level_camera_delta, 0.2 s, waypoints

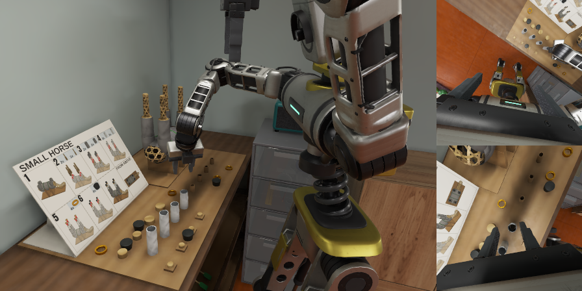R -106 493 921, -12 92 36, 94 -1 33, 43. L 29 66 620, 0 100 0, -5 0 100, 110. Base. Camera 648, 1 40 92, 100 -3 0

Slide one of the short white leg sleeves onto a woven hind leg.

R502536496498499501500 L500500500 B500500500
